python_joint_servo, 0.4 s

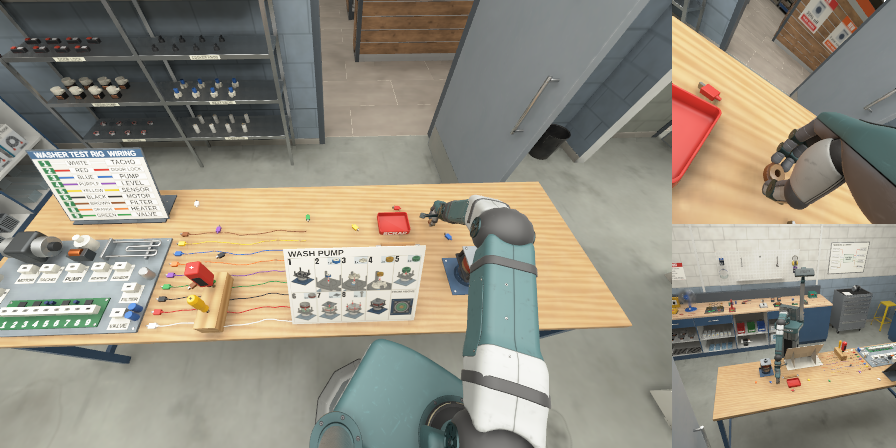R joints -18 74 67 1 0, 722 230 53, 0 0 -100, 95 31 0, 21, tips 16 26 124, 24 61 125, 6 62 125. Torso joints 825. Base. Head 35 56. Camera -2 214 915, 46 32 -83, 57 -82 0
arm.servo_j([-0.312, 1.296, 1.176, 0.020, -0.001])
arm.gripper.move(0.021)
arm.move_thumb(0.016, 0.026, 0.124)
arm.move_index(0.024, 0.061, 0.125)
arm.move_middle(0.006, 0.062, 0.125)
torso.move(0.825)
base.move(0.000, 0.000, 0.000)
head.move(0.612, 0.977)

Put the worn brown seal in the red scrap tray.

arm.servo_j([-0.434, 1.231, 1.263, 0.003, -0.002])
arm.gripper.move(0.006)
arm.move_thumb(0.016, 0.034, 0.123)
arm.move_index(0.023, 0.059, 0.124)
arm.move_middle(0.006, 0.057, 0.124)
head.move(0.611, 0.976)
